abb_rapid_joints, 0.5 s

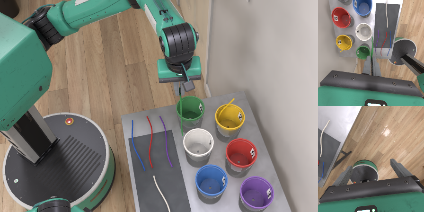R joints 92 41 -72 87 -90 109 -133, 644 -257 994, 0 0 -100, 0 -100 0, 110. L joints 119 28 -96 66 111 -107 -13, 675 210 1150, 0 -1 -100, -79 -61 0, 4. Torso joints 506. Camera 1005 -273 1996, -35 41 -84, 83 56 -7
T_ROB_R: MoveAbsJ [91.6,40.8,-71.6,87.3,-89.8,109.4,-133.3], vmax, fine, tool0;
T_ROB_R: g_MoveTo 110.0;
T_ROB_L: MoveAbsJ [119.4,28.1,-96.1,65.8,111.0,-107.0,-13.0], vmax, fine, tool0;
T_ROB_L: g_MoveTo 3.7;
Set_torso [506.3];

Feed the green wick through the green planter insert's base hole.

T_ROB_R: MoveAbsJ [91.6,40.8,-71.6,87.2,-89.9,109.3,-133.3], vmax, fine, tool0;
T_ROB_L: MoveAbsJ [122.8,39.8,-100.9,75.1,112.1,-106.0,-16.4], vmax, fine, tool0;
T_ROB_L: g_MoveTo 0.0;
Set_torso [507.2];
